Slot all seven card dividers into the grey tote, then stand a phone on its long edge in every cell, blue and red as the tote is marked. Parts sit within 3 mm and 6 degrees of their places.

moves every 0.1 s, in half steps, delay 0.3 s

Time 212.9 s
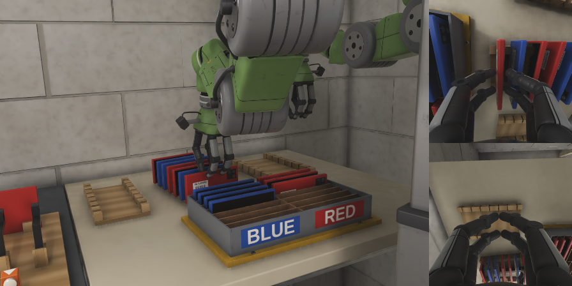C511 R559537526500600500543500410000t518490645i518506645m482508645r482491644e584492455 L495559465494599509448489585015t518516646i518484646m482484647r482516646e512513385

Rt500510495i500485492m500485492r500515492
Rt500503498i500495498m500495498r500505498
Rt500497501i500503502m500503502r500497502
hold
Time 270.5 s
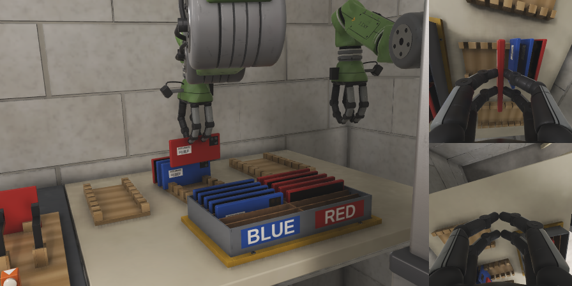C511 R586537495500600499522500402000t518492644i518504644m482506643r482494643e594492421 L488541482494599511448488585004t518510646i518490646m482490646r482510646e501494400

Rt500501499i500497499m500497499r500503499 L586502425496504498500e527516442
Rt500497500i500502501m500502501r500498501 L586502425496504498500
Ri500502501m500502501r500498501 L584500424496504498500
L585500422496506498500
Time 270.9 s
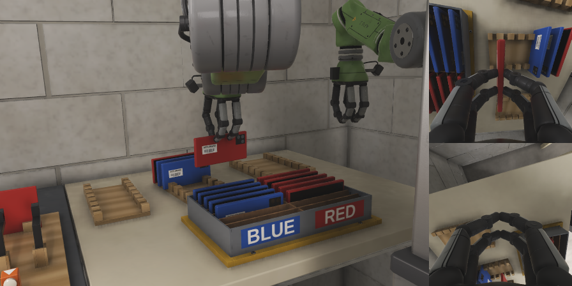C511 R586536495500600500522500402000t518493644i518504644m482505644r482494644e594492421 L506540467495599510451488586004t518510646i518490646m482490646r482510646e508499386

Rt500507497i500490495m500491495r500509495 L585500422
Rt500516493i500478488m500479488r500521488 L585500422496504498500
Rt500519490i500474483m500474483r500526483 L585500422496504498500
Rt500513494i500482489m500482490r500517490 L586504423496504498500
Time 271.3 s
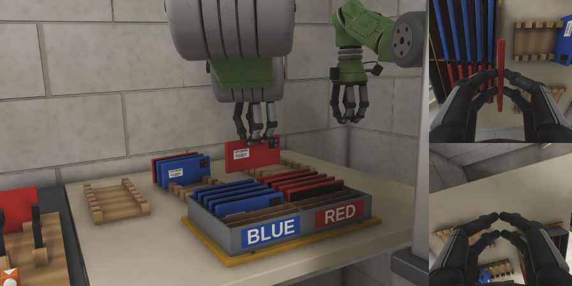C511 R586537495500600500522500402000t518491644i518505644m482506644r482493644e594492421 L524540451495599510454489588004t518510646i518490646m482490646r482510646e512500373

Rt500505498i500492496m500492497r500508497 L582506428496504498500e506506468
Rt500498501i500502501m500502502r500497502e499502502 L573508433e505512476
Rt500497501i500502501m500503501 L559508444496502498500
Ri500502501r500498501 L544506459
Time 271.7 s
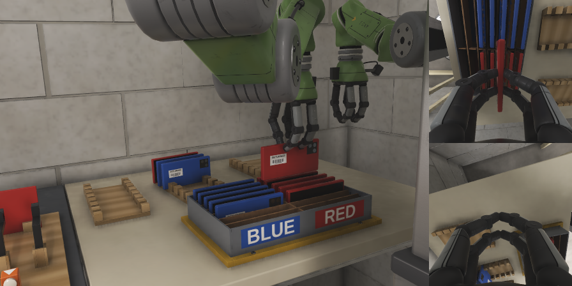C511 R586537495500600500522500402000t518493644i518504644m482505643r482495643e594492421 L540540438496600509456490589004t518510646i518490646m482490646r482510646e513499365

Rt500502499i500497498m500497498r500503498 L528506473
Rt500512495i500484492m500484492r500516492 L513502486
Rt500519490i500474483m500473484r500526484
Rt500516491i500477486m500477486r500523486
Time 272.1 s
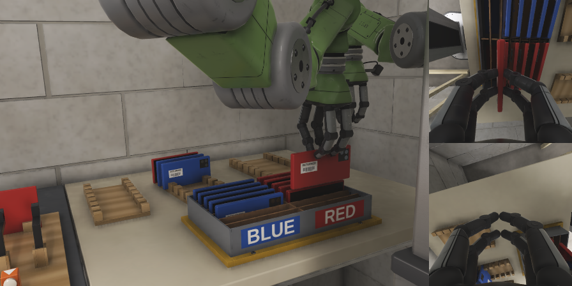C511 R586537495500600500522500402000t518490645i518506645m482508644r482492644e594492421 L551542428496600508457491590004t518510646i518490646m482490646r482510646e514501361

Rt500509495i500487493m500487493r500513493
Rt500501499i500497499m500497499r500503499
Rt500497501i500502502m500503502r500498502
Ri500503501r500498501
